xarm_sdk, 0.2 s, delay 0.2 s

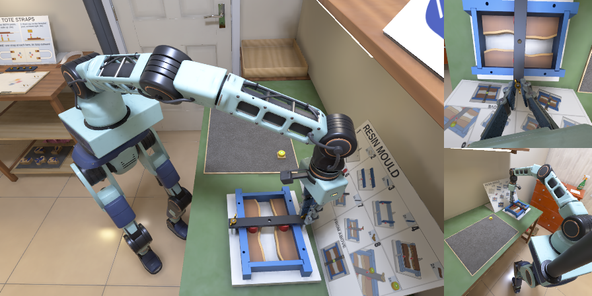R 694 165 110, 1 0 -100, -86 50 -1, 15. Base. Camera 765 -233 709, -49 52 -70, 76 65 -4
arm.set_servo_cartesian([694.2, 165.5, 110.3, -179.4, 0.0, -120.3])
arm.set_gripper_position(92)
base.move(0.0, 0.0, 0.0)

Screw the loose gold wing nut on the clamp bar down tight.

arm.set_servo_cartesian([693.3, 169.4, 110.3, -179.8, 0.8, -167.2])
arm.set_gripper_position(55)
